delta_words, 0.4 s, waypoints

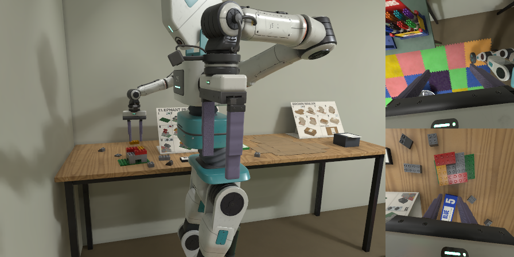R -329 371 1507, 1 100 -1, -99 1 -13, 48. L 52 166 507, 0 100 0, -25 0 97, 128. Base. Camera 1257, 0 20 98, 100 -1 0

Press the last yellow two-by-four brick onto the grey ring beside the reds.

R left 48 down 16 away 98 cw 30 open 68 L right 0 B500500500
